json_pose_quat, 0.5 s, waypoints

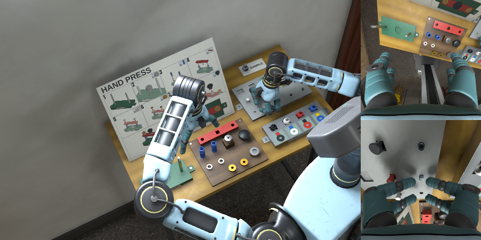R 500 -202 5, 5 20 -98, -97 24 0, 15, tips 19 -16 109, 19 16 109, -19 16 109, -19 -16 109. L 466 120 244, 0 0 -100, 0 -100 0, 112, tips 19 66 131, 19 -66 131, -19 -66 131, -19 66 131. Base. Camera -139 514 1458, 47 -27 -84, -64 -77 -11
{"right": {"position": [0.500, -0.202, 0.005], "rotation": [0.081, -0.613, 0.784, 0.065], "gripper": 0.015, "thumb": [0.019, -0.016, 0.109], "index": [0.019, 0.016, 0.109], "middle": [-0.019, 0.016, 0.109], "ring": [-0.019, -0.016, 0.109]}, "left": {"position": [0.466, 0.120, 0.244], "rotation": [0.000, -1.000, -0.001, 0.001], "gripper": 0.112, "thumb": [0.019, 0.066, 0.131], "index": [0.019, -0.066, 0.131], "middle": [-0.019, -0.066, 0.131], "ring": [-0.019, 0.066, 0.131]}, "base": [0.000, 0.000, 0.000]}

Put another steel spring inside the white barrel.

{"right": {"position": [0.499, -0.202, 0.003], "rotation": [0.083, -0.613, 0.783, 0.062], "gripper": 0.014, "thumb": [0.019, -0.013, 0.109], "index": [0.019, 0.013, 0.109], "middle": [-0.019, 0.013, 0.109], "ring": [-0.019, -0.013, 0.109]}}
